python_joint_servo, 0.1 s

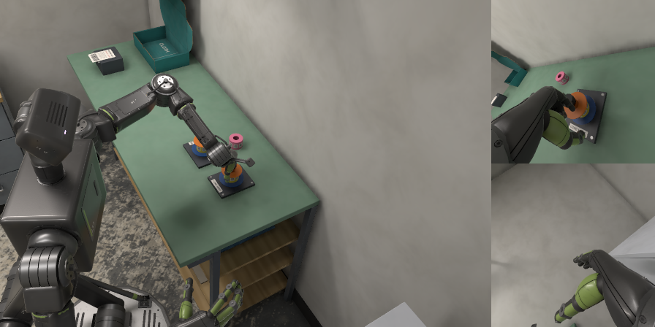R joints 3 34 34 126 -79 47 -142, 417 -286 408, 33 94 4, 86 -32 40, 96, tips 15 -12 123, 21 106 124, 4 106 125, -13 107 122, -28 104 102. L joints 95 48 -112 102 60 -95 130, 494 321 108, 0 0 -100, -29 -96 0, 28, tips 15 -15 124, 16 -73 125, 6 -43 74, -10 -40 66, -22 -39 59. Torso joints 448. Base. Camera 407 -768 1301, 9 69 -72, 100 -7 6
right.servo_j([0.051, 0.596, 0.597, 2.191, -1.383, 0.828, -2.482])
right.gripper.move(0.096)
right.move_thumb(0.015, -0.012, 0.123)
right.move_index(0.021, 0.106, 0.124)
right.move_middle(0.004, 0.106, 0.125)
right.move_ring(-0.013, 0.107, 0.122)
right.move_little(-0.028, 0.104, 0.102)
left.servo_j([1.652, 0.830, -1.948, 1.781, 1.055, -1.657, 2.277])
left.gripper.move(0.028)
left.move_thumb(0.015, -0.015, 0.124)
left.move_index(0.016, -0.073, 0.125)
left.move_middle(0.006, -0.043, 0.074)
left.move_ring(-0.010, -0.040, 0.066)
left.move_little(-0.022, -0.039, 0.059)
torso.move(0.448)
base.move(0.000, 0.000, 0.000)

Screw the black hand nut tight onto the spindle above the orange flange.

right.servo_j([0.053, 0.596, 0.593, 2.188, -1.385, 0.827, -2.482])
left.servo_j([1.645, 0.850, -1.941, 1.793, 1.072, -1.691, 2.329])
left.gripper.move(0.029)
left.move_index(0.015, -0.076, 0.125)
left.move_middle(0.007, -0.044, 0.074)
left.move_little(-0.022, -0.040, 0.059)
